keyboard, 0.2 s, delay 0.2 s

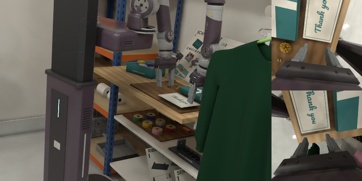R 312 505 1548, -9 99 14, 84 0 54, 60. L 190 503 1734, 11 98 -16, -84 0 -54, 60. Base. Camera 568, 3 30 95, 99 -10 0

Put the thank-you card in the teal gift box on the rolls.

R> a1 f13 w1 L> d2 f15 s1
